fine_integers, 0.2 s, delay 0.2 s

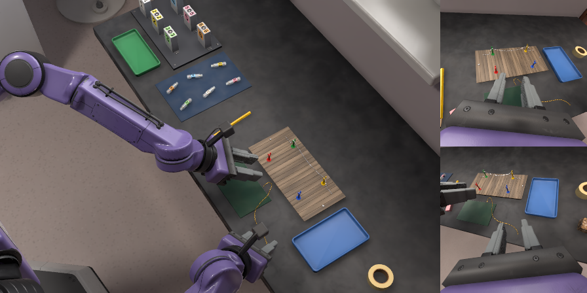R 533 -376 835, 71 20 -67, 26 -97 -1, 34. L 633 -225 832, 71 -37 -60, -47 -88 0, 34. Camera 179 -735 2010, 31 43 -85, 79 -62 -3
53283,-37556,83492,-27504,-3614,-12163,3400,63261,-22473,83243,25566,-6361,12757,3400

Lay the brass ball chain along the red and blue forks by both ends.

53336,-37480,83175,-27592,-3698,-12077,3400,63470,-22806,83021,25680,-6153,12810,3400
